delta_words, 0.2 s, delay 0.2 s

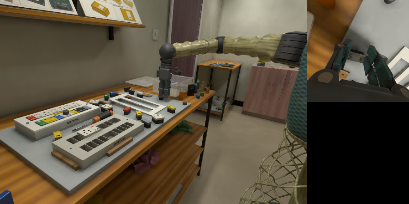R 78 303 995, 1 100 1, -31 1 -95, 41. Base. Camera 1138, 2 34 94, 100 -5 0

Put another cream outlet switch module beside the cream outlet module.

R up 3 near 1 close 9 B500500500
